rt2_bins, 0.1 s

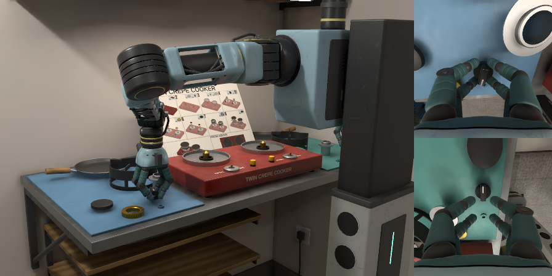R 287 -454 69, 0 0 -100, -100 4 0, 23, tips 19 -20 131, 19 20 131, -19 20 131, -19 -20 131. L 338 361 35, 0 0 -100, -11 -99 0, 12, tips 19 14 130, 19 -14 130, -19 -13 130, -19 14 130. Base. Camera -664 938 464, 77 -59 -23, -60 -80 1

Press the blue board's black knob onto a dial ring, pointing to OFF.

0 128 128 128 128 128 128 201 128 128 128 128 128 128 128 128 128 128 128 128 132 133 129 128 128 145 255 128 128 128 128 128 128 128 128 128 128 128 128 128 128 128
